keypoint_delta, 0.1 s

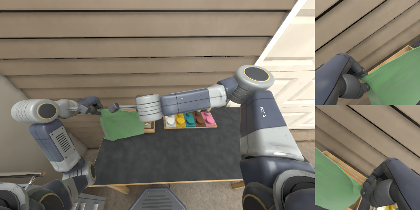R -86 393 337, -16 97 15, -14 -18 97, 0, tips 16 40 123, 16 55 125, 7 45 63, -10 43 56, -22 42 51. L -272 397 330, 15 98 16, -7 17 -98, 0, tips 7 -46 123, 20 -46 124, 6 -45 63, -10 -43 56, -22 -42 51. Base. Camera 672, 0 72 70, 100 0 0

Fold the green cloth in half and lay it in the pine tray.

R510505502501500497500498506t501516493i503483493m500500500r500500500l501499500 L510508502501501497501500506t510488497i500512494m500500500r500501500l501501500 B500500500
